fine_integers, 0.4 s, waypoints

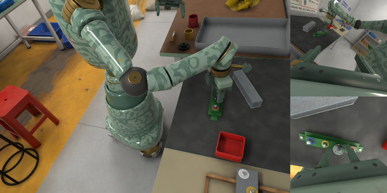R 509 -334 45, 0 0 -100, 24 -97 0, 47. L 334 48 200, 7 -96 -28, -94 -15 31, 110. Base. Camera 398 -884 682, -20 64 -74, 98 10 -18
50894,-33381,4536,-31154,-3817,55,4660,33423,4796,19951,16281,-10777,8911,11000,0,0,0

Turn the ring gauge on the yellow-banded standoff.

50864,-33423,4476,-26403,-16976,82,4660,33419,4794,19897,16282,-10773,8912,11000,-13,-59,9
